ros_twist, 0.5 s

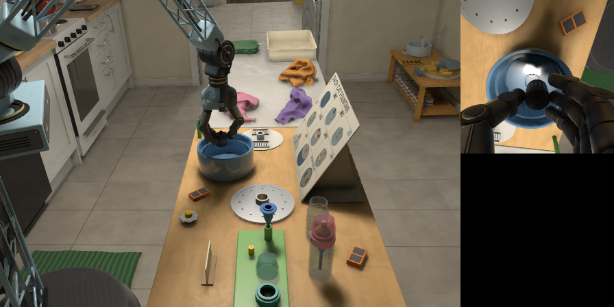R 682 -20 147, -1 0 -100, -96 29 1, 37, tips 0 -31 176, 30 25 178, 0 29 178, -30 25 178. Base. Camera 317 -1201 804, 27 82 -51, 94 -34 -5

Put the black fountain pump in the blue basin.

twist: {linear: {x: 0.014, y: 0.022, z: -0.022}, angular: {x: -0.01, y: 0.01, z: 0.06}}
gripper: {position: 0.022}
thumb: {thumb_x: 0.000, thumb_y: 0.000, thumb_z: 0.000}
index: {index_x: 0.000, index_y: 0.000, index_z: 0.000}
middle: {middle_x: 0.000, middle_y: 0.000, middle_z: 0.000}
ring: {ring_x: 0.000, ring_y: 0.000, ring_z: 0.000}
cmd_vel: {linear: {x: 0.000, y: 0.000}, angular: {z: 0.000}}
